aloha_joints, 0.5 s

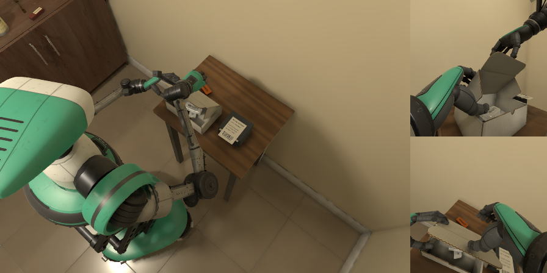R joints 45 22 -46 111 17 -83 55, 528 -8 1013, 17 21 -96, 98 2 18, 64, tips 15 7 125, 21 86 125, 4 86 125, -12 87 122, -28 89 109. L joints 8 14 -6 79 124 -51 -67, 510 90 898, 23 -93 -30, -72 5 -69, 73, tips 15 -8 124, 21 -96 125, 4 -96 125, -13 -95 122, -26 -83 111. Torso joints 309. Base. Camera 56 -476 1998, 31 26 -92, 64 -77 0
[0.139, 0.246, -0.103, 1.372, 2.171, -0.898, -1.171, 0.76, 0.015, -0.008, 0.124, 0.021, -0.096, 0.125, 0.004, -0.096, 0.125, -0.013, -0.095, 0.122, -0.026, -0.083, 0.111, 0.785, 0.389, -0.804, 1.942, 0.305, -1.440, 0.968, 0.67, 0.015, 0.007, 0.125, 0.021, 0.086, 0.125, 0.004, 0.086, 0.125, -0.012, 0.087, 0.122, -0.028, 0.089, 0.109, 0.309, 0.000, 0.000, 0.000]

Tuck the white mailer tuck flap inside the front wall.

[0.139, 0.248, -0.105, 1.373, 2.169, -0.898, -1.168, 0.53, 0.016, -0.022, 0.123, 0.021, -0.085, 0.126, 0.004, -0.089, 0.125, -0.013, -0.094, 0.122, -0.027, -0.091, 0.109, 0.796, 0.357, -0.847, 1.941, 0.256, -1.505, 1.004, 0.67, 0.015, 0.007, 0.124, 0.021, 0.087, 0.125, 0.004, 0.086, 0.125, -0.012, 0.087, 0.122, -0.028, 0.089, 0.110, 0.309, 0.000, 0.000, 0.000]
